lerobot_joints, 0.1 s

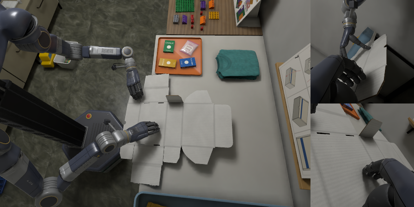R joints 49 33 -87 96 22 -46 5, 516 -43 16, 28 5 -96, 74 63 25, 96, tips 15 -17 120, 21 106 124, 4 107 125, -13 107 122, -28 104 102. L joints 84 29 -85 75 105 -75 -112, 435 175 -14, 34 -51 -79, -6 82 -56, 45, tips 15 -17 125, 21 -77 125, 4 -77 125, -12 -77 122, -28 -80 109. Torso joints 528. Base. Camera 654 -251 901, -11 38 -92, 99 9 -8
{"right_j1.pos": 48.6, "right_j2.pos": 33.2, "right_j3.pos": -87.3, "right_j4.pos": 96.2, "right_j5.pos": 22.1, "right_j6.pos": -45.7, "right_j7.pos": 4.6, "right_grip.pos": 100, "right_thumb_x.pos": 14.7, "right_thumb_y.pos": -16.8, "right_thumb_z.pos": 120.0, "right_index_x.pos": 21.1, "right_index_y.pos": 105.8, "right_index_z.pos": 124.0, "right_middle_x.pos": 4.1, "right_middle_y.pos": 106.7, "right_middle_z.pos": 125.3, "right_ring_x.pos": -12.6, "right_ring_y.pos": 107.0, "right_ring_z.pos": 121.9, "right_little_x.pos": -27.7, "right_little_y.pos": 104.5, "right_little_z.pos": 102.1, "left_j1.pos": 84.3, "left_j2.pos": 29.4, "left_j3.pos": -85.0, "left_j4.pos": 75.4, "left_j5.pos": 104.8, "left_j6.pos": -74.9, "left_j7.pos": -111.7, "left_grip.pos": 47, "left_thumb_x.pos": 14.8, "left_thumb_y.pos": -16.7, "left_thumb_z.pos": 124.5, "left_index_x.pos": 21.0, "left_index_y.pos": -76.8, "left_index_z.pos": 125.2, "left_middle_x.pos": 4.1, "left_middle_y.pos": -76.6, "left_middle_z.pos": 124.9, "left_ring_x.pos": -12.4, "left_ring_y.pos": -77.3, "left_ring_z.pos": 121.7, "left_little_x.pos": -27.6, "left_little_y.pos": -79.6, "left_little_z.pos": 109.1, "t1.pos": 528.0, "forward.pos": 0.0, "left.pos": 0.0, "turn_left.pos": 0.0}

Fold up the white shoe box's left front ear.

{"right_j1.pos": 49.3, "right_j2.pos": 32.8, "right_j3.pos": -88.1, "right_j4.pos": 94.6, "right_j5.pos": 22.6, "right_j6.pos": -44.1, "right_j7.pos": 3.7, "right_grip.pos": 100, "right_thumb_x.pos": 14.0, "right_thumb_y.pos": -16.0, "right_thumb_z.pos": 120.1, "right_index_x.pos": 21.0, "right_index_y.pos": 105.9, "right_index_z.pos": 124.0, "right_middle_x.pos": 4.3, "right_middle_y.pos": 103.1, "right_middle_z.pos": 126.3, "right_ring_x.pos": -12.5, "right_ring_y.pos": 106.3, "right_ring_z.pos": 121.7, "right_little_x.pos": -27.6, "right_little_y.pos": 104.7, "right_little_z.pos": 101.9, "left_j1.pos": 85.1, "left_j2.pos": 28.4, "left_j3.pos": -86.3, "left_j4.pos": 78.1, "left_j5.pos": 103.3, "left_j6.pos": -73.5, "left_j7.pos": -109.5, "left_grip.pos": 47, "left_thumb_x.pos": 15.1, "left_thumb_y.pos": -16.8, "left_thumb_z.pos": 124.5, "left_index_x.pos": 20.9, "left_index_y.pos": -77.0, "left_index_z.pos": 125.2, "left_middle_x.pos": 4.2, "left_middle_y.pos": -76.8, "left_middle_z.pos": 124.9, "left_ring_x.pos": -12.4, "left_ring_y.pos": -77.2, "left_ring_z.pos": 121.7, "left_little_x.pos": -27.5, "left_little_y.pos": -79.8, "left_little_z.pos": 109.3, "t1.pos": 528.1, "forward.pos": -0.2, "left.pos": 0.0, "turn_left.pos": 0.0}
